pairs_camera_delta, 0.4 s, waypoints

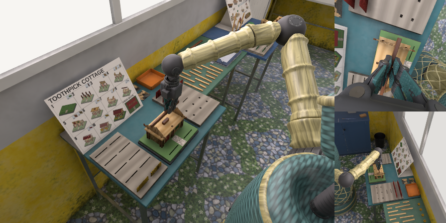R 13 -19 1003, -3 69 73, 79 46 -40, 7. Camera 890, 3 -69 -72

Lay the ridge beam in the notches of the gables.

position x=+0 y=+3 z=+2 grip=-7
